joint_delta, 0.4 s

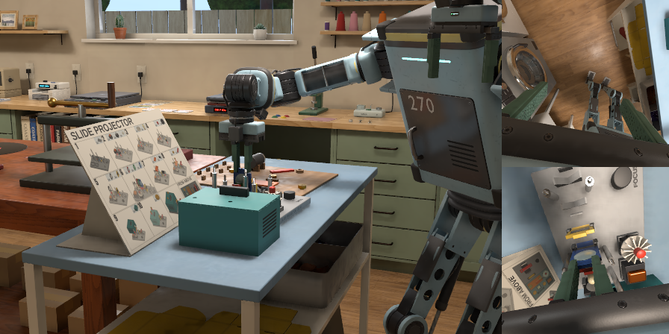R joints 85 44 -66 96 74 -97 9, 512 -256 923, -1 1 -100, -63 78 1, 21. L joints 143 68 -86 123 -59 111 -110, 333 313 1198, 0 0 -100, 15 -99 0, 110. Torso joints 459. Base. Camera 1175 1206 1282, -42 -88 -22, -90 43 0

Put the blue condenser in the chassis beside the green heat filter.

R485496491497478516501479
